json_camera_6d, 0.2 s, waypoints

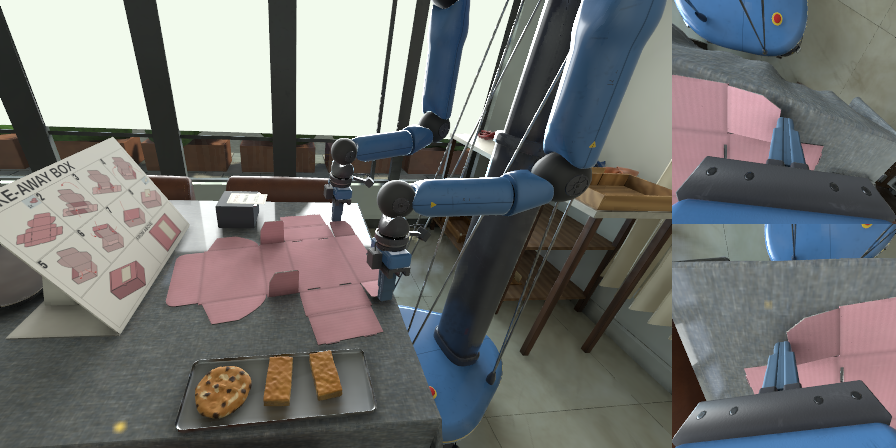R 1 -21 996, -10 82 56, 28 57 -78, 0. L 110 156 689, -3 92 40, 30 39 -87, 0. Base. Camera 489, 7 -87 -48
{"right": {"position": [0.001, -0.021, 0.996], "rotation": [0.955, -0.079, 0.285, 0.278, 0.565, -0.777], "gripper": 0.000}, "left": {"position": [0.110, 0.156, 0.689], "rotation": [0.953, -0.088, 0.289, 0.300, 0.388, -0.871], "gripper": 0.000}, "base": [0.000, 0.000, 0.000]}

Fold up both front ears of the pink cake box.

{"right": {"position": [0.005, -0.033, 0.977], "rotation": [0.955, -0.079, 0.285, 0.266, 0.649, -0.712], "gripper": 0.000}, "left": {"position": [0.107, 0.133, 0.690], "rotation": [0.953, -0.088, 0.289, 0.302, 0.289, -0.909], "gripper": 0.000}, "base": [0.000, 0.000, 0.000]}
